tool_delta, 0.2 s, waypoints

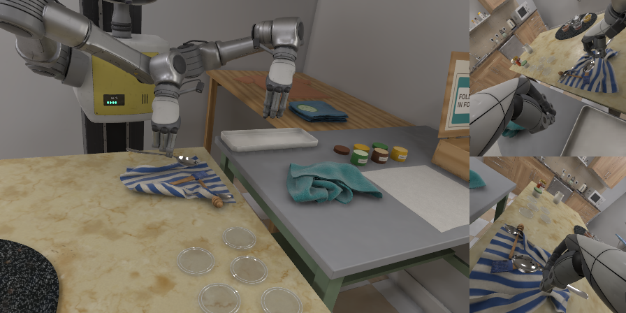R -121 418 827, 0 100 -1, 8 -1 -100, 0, tips 18 44 122, 20 56 124, 7 48 69, -11 46 62. L 139 311 953, 1 100 9, 10 -9 99, 0, tips 18 -46 133, 26 -57 136, 6 -55 134, -11 -55 131. Base. Camera 1245, 6 44 90, 99 -13 0

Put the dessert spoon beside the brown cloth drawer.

R412549499501500490500t500506498i500494497m500500503r500499501 L500500500500500501500t500499500i499503499r500500500 B500500500
